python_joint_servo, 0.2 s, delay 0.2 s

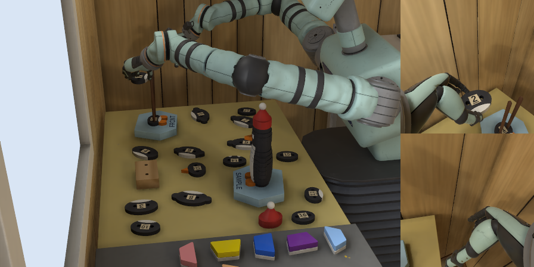R joints 76 103 -54 108 85 -62 113, 617 -415 152, 36 35 -87, 70 -71 0, 57, tips 13 -8 104, 13 86 105, 5 37 62. L joints 124 32 -87 62 110 -46 80, 700 -117 215, -6 -62 -78, -100 10 0, 30, tips 12 -8 104, 13 -65 105, 5 -37 53. Torso joints 102. Base. Camera 625 1424 805, -6 -89 -45, -100 8 -2
right.servo_j([1.321, 1.796, -0.940, 1.889, 1.481, -1.080, 1.966])
right.gripper.move(0.057)
right.move_thumb(0.013, -0.008, 0.104)
right.move_index(0.013, 0.086, 0.105)
right.move_middle(0.005, 0.037, 0.062)
left.servo_j([2.165, 0.565, -1.525, 1.076, 1.921, -0.796, 1.394])
left.gripper.move(0.030)
left.move_thumb(0.012, -0.008, 0.104)
left.move_index(0.013, -0.065, 0.105)
left.move_middle(0.005, -0.037, 0.053)
torso.move(0.102)
base.move(0.000, 0.000, 0.000)

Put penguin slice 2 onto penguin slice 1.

right.servo_j([1.323, 1.795, -0.939, 1.891, 1.481, -1.085, 1.969])
right.move_thumb(0.013, -0.009, 0.104)
right.move_index(0.013, 0.087, 0.104)
left.servo_j([2.208, 0.286, -1.462, 0.707, 1.973, -0.883, 1.353])
left.gripper.move(0.015)
left.move_thumb(0.013, -0.021, 0.103)
left.move_index(0.014, -0.054, 0.103)
